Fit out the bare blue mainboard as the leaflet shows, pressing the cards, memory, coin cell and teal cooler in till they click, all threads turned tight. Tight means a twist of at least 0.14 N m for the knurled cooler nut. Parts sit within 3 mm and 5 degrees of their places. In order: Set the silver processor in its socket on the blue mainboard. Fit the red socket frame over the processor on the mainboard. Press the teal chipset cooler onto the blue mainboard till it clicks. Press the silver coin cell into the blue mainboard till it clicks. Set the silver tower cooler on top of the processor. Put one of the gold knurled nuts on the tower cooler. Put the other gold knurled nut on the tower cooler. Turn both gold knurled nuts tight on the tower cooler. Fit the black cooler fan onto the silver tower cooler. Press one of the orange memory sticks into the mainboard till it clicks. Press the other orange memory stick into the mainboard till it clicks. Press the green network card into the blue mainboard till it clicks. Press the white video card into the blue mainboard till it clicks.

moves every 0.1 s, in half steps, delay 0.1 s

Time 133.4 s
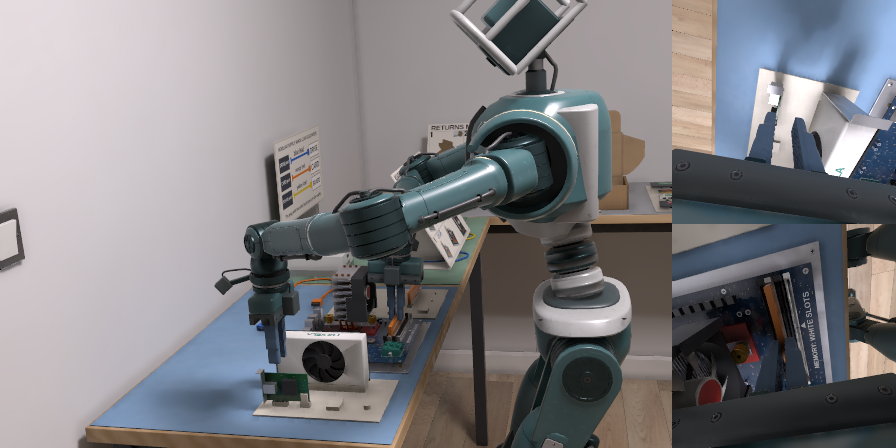C513 R522649668496600500596504474005e545585739 L464638594500600500527500596020e509567536

hold
hold
hold
R500500500500500500500
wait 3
R500500500500500500510
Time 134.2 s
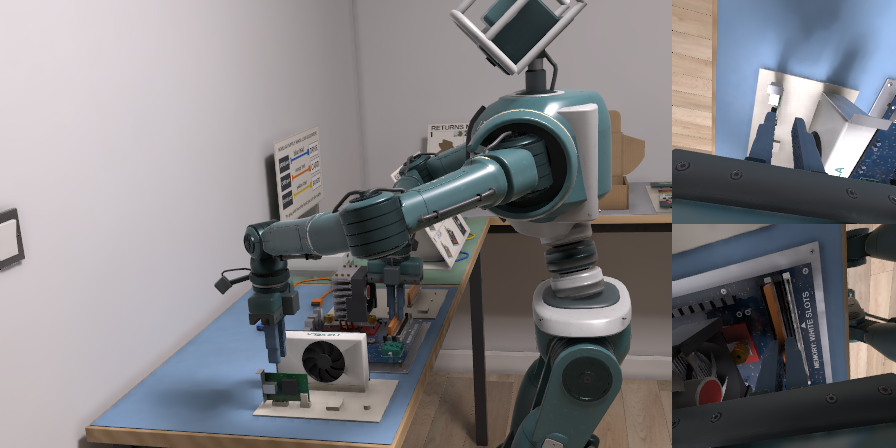C513 R522649668496600500596503474005e545585739 L464638594500600500527500596020e509566536

R500500500500500500506
hold
hold
R500490500
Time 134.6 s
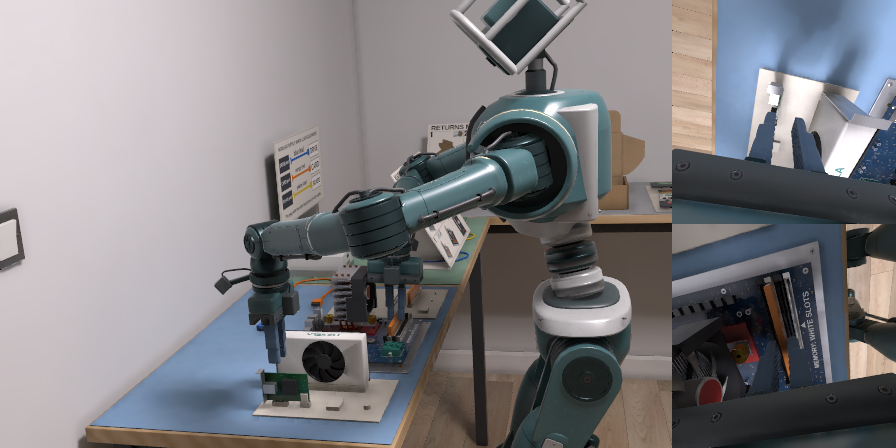C513 R522649668496600500596504474011e545585739 L464638594500600500527500596020e509566536

R500462500
R504442514
R511444545
R519462578500500498500
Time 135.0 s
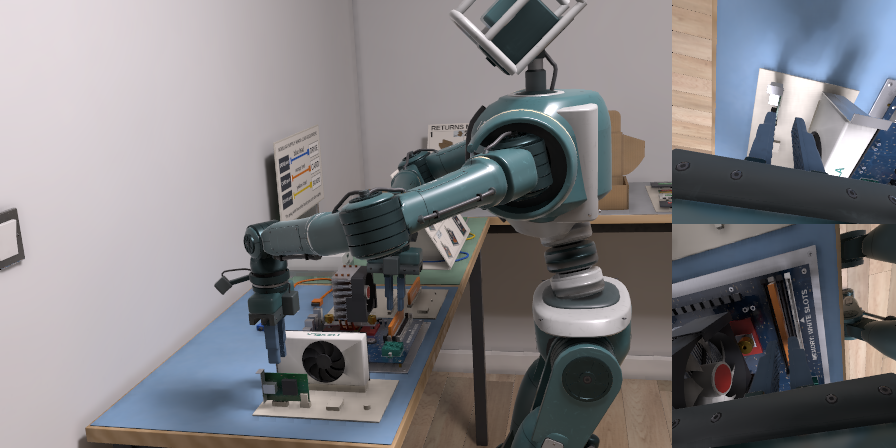C513 R523641670496600500596504474011e547580744 L464638594500600500527500596020e509566536

R525490600
R526510610500500496504
R529518612
R529518612502500498506
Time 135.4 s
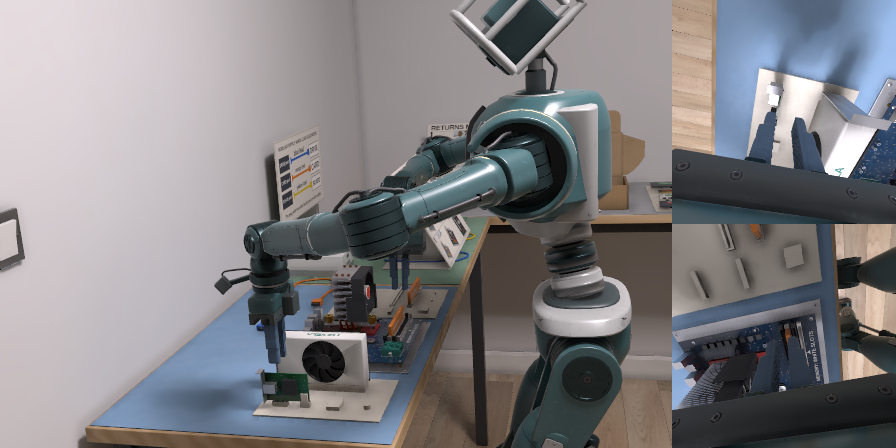C513 R527639691498600500596502473015e565576759 L464638594500600500527500596020e509566536

R529518612502500498500
R529518612500500496500
R526518610
R523516602500500498506
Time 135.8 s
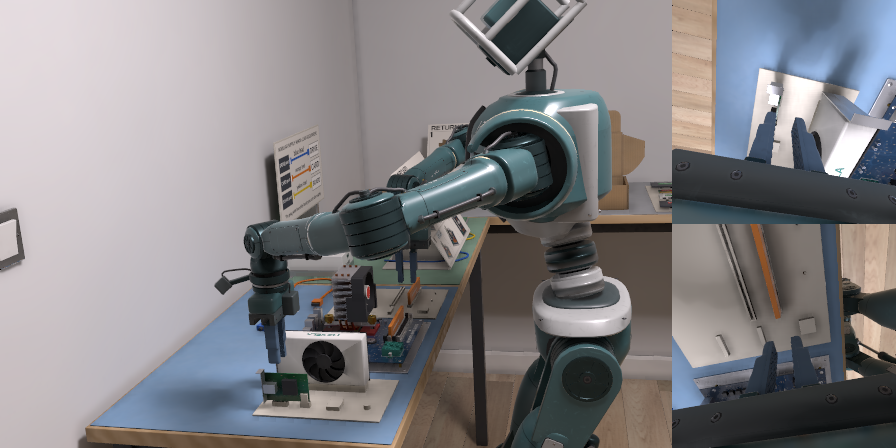C513 R533642711500600500596500473018e582572767 L464638594500600500527500596020e509566536

R519512584502500498500
R514508557
R507504529
hold
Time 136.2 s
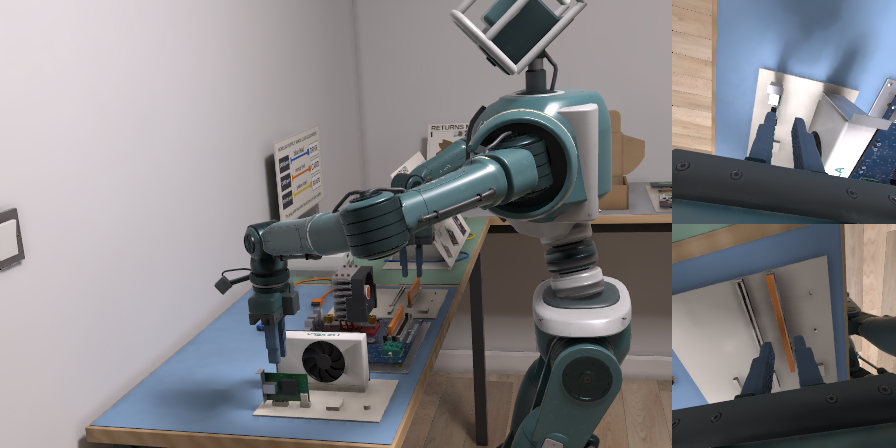C513 R537645729501600500596499473024e596568770 L464638594500600500527500596020e509566536

hold
hold
R500518498
R500534498
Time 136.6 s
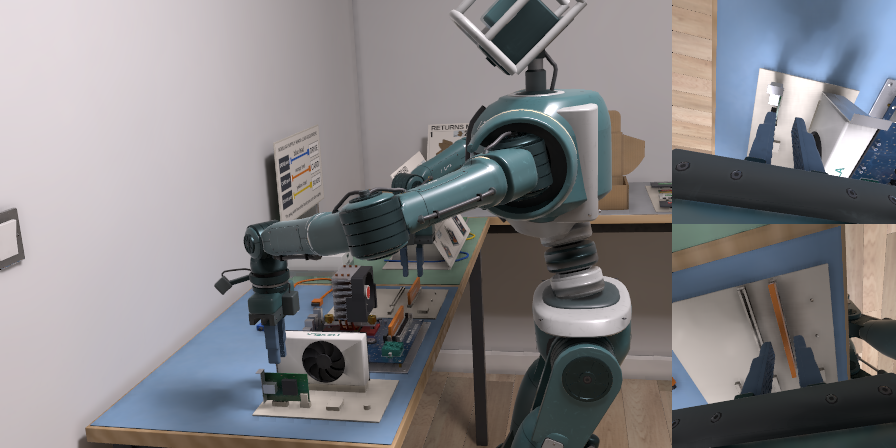C513 R537646730501600500596499473024e596568770 L464638594500600500527500596020e509566536

R500536498
R500526500
R500514500
hold
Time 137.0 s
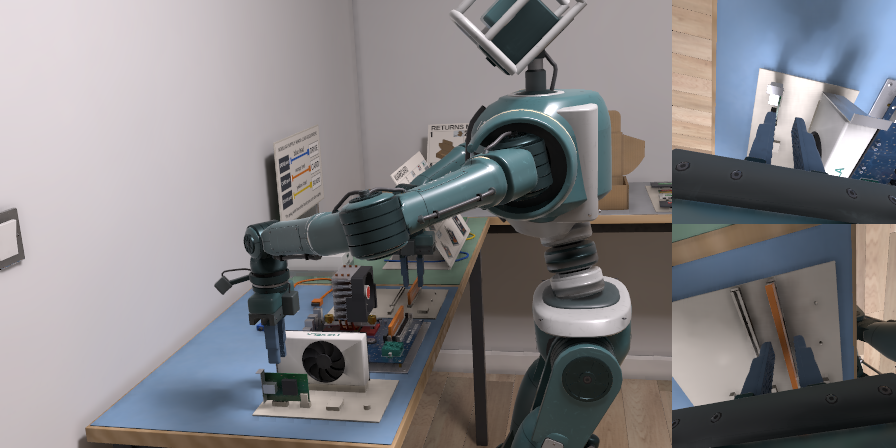C513 R537652730501600500596499473024e595570769 L464638594500600500527500596020e509566536

hold
R500500500500500500476
hold
hold
hold
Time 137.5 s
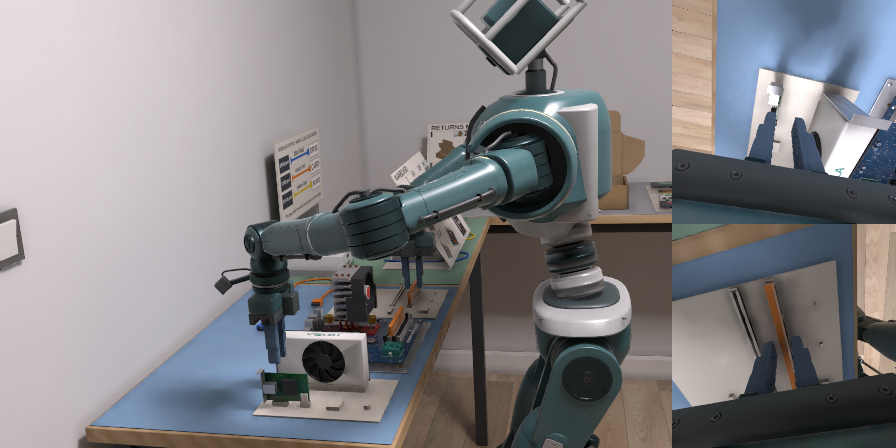C513 R537652730501600500596499473014e595570769 L464638594500600500527500596020e509566536

hold
hold
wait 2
R500486500
R502472498
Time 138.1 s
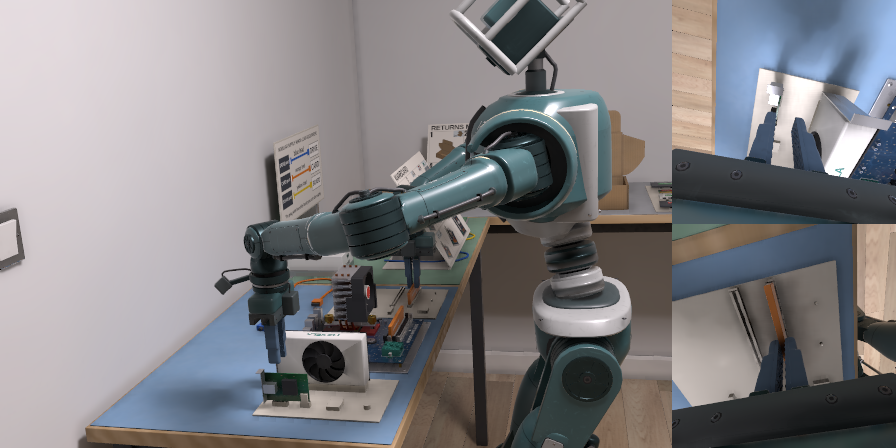C513 R537652730501600500596499473005e595570769 L464638594500600500527500596020e509566536

R512468479e500484502
R521472455e492488501
R516472428e473506497
R506474407e445520490
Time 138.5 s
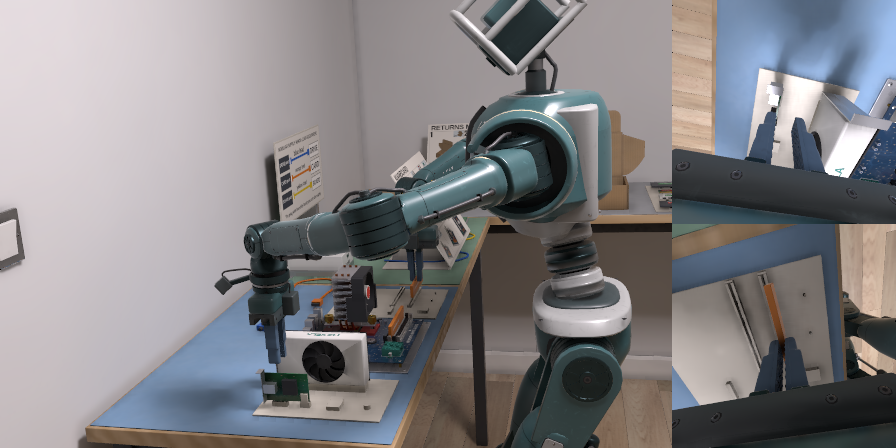C513 R540646724501600500596499473005e593568769 L464638594500600500527500596020e509567536

R488478395500500502500e415526481
R476484394
R470486393
R468488395
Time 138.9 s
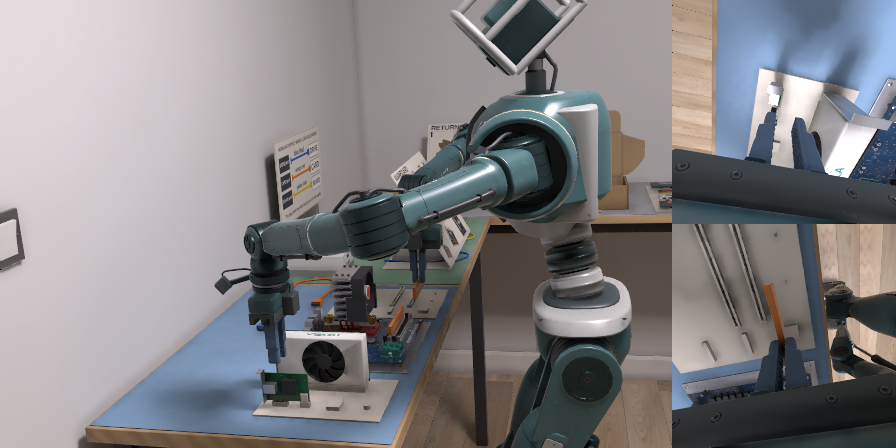C513 R538642705500600501596500473005e579573766 L464638594500600500527500596020e509567536

R468488395500500502500
R468488395
R468490395
R471496401498500502500
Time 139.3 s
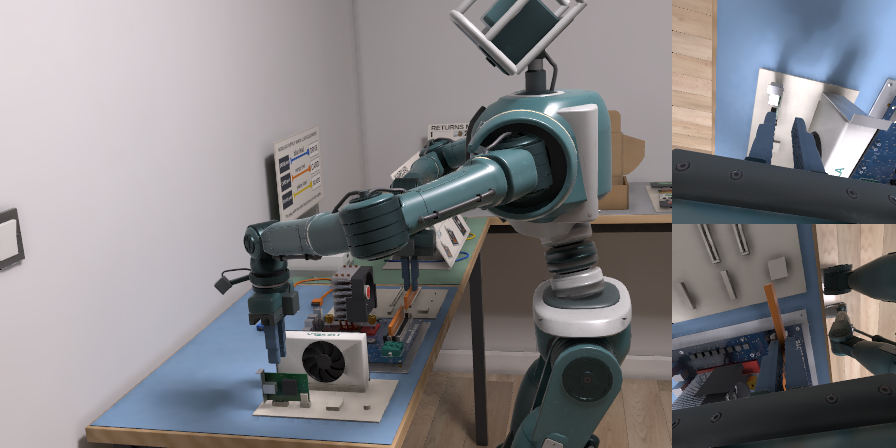C513 R531639680499600501596501473005e551580748 L464638594500600500527500596020e509567536

R478512428
R487526459e474512465
R496522484
hold
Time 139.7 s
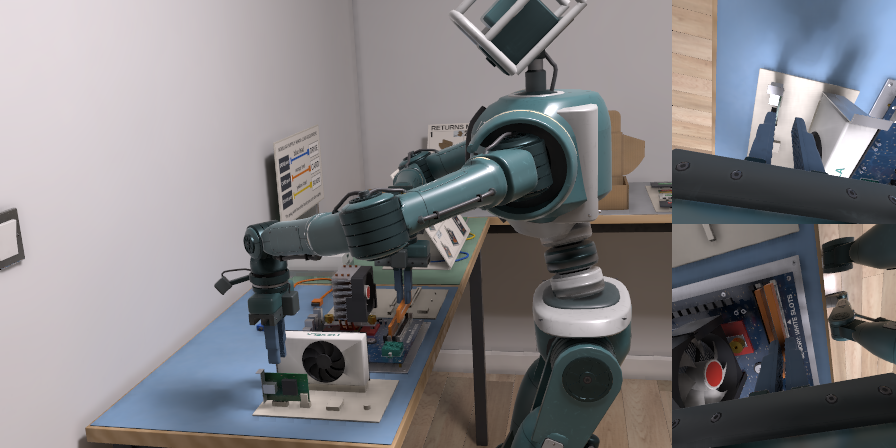C513 R527642667498600501596502473005e544583739 L464638594500600500527500596020e509567536

hold
hold
R500502500
R500508500500500502500
R500512500
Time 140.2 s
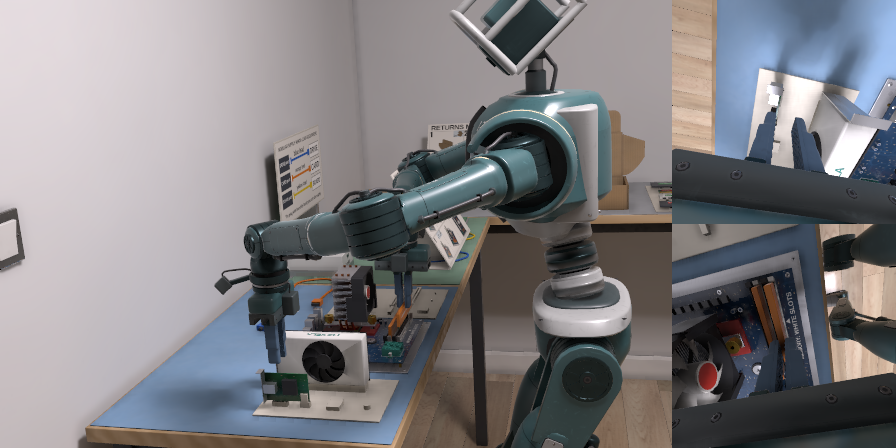C513 R527643667498600501596502473005e544584739 L464638594500600500527500596020e509567536

R500512500
R500510502
R500510500
R500510500
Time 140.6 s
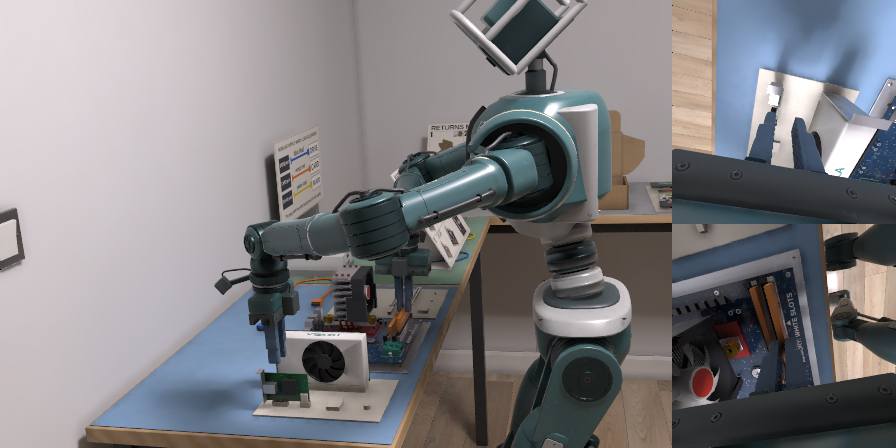C513 R527645667497600501596503473005e545585739 L464638594500600500527500596020e509567536

R500512500
R500512500
R500512500
R500514500
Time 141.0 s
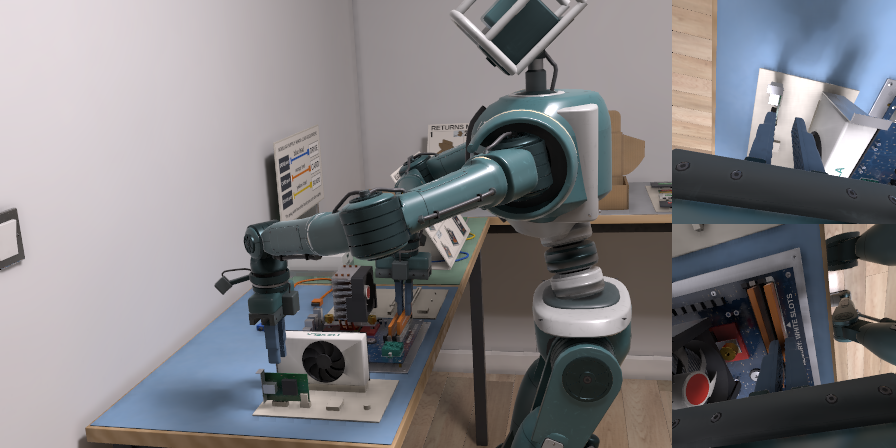C513 R527647667497600501596503473005e545586739 L464638594500600500527500596020e509567536

R500516500
R500514500
R500500500
hold
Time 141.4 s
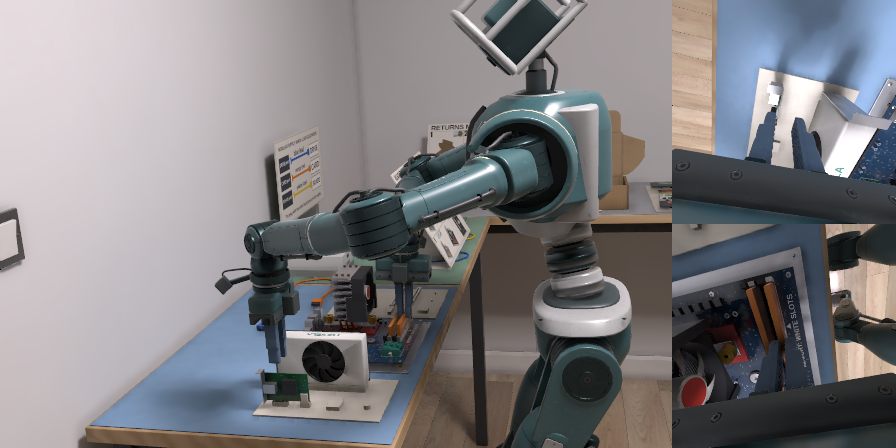C513 R527648667497600501596503473005e545586739 L464638594500600500527500596020e509567536

hold
hold
hold
hold
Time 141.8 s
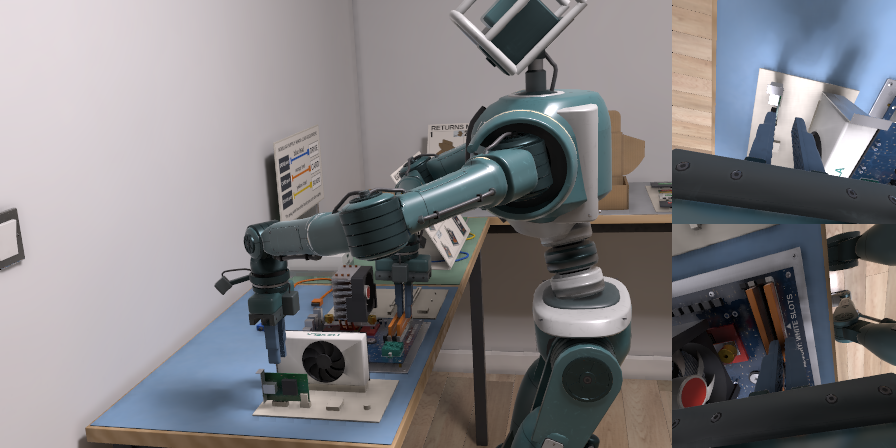C513 R527648667497600501596503473005e545586739 L464638594500600500527500596020e509567536

R500500500
R500504502
R502510502
R502516504
R502522504
R502526504
R503530506
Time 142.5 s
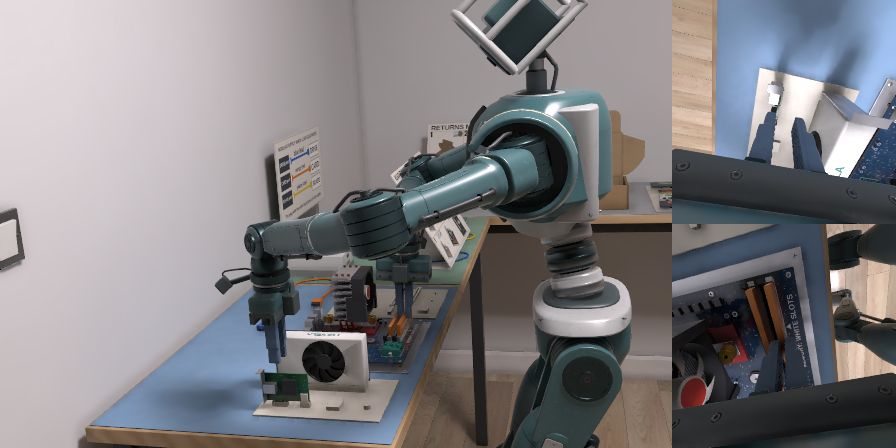C513 R527648667496600501596504473005e546586739 L464638594500600500527500596020e509566536

R503532506
R503526506
hold
hold
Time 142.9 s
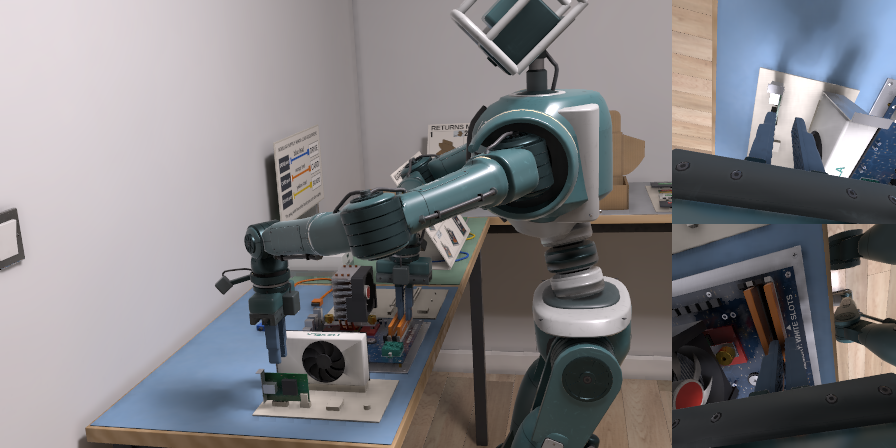C513 R527649666496600500596504473005e546587739 L464638594500600500527500596020e509567536

hold
R503518506
R502510504
R500504502
R500498502
R500496502
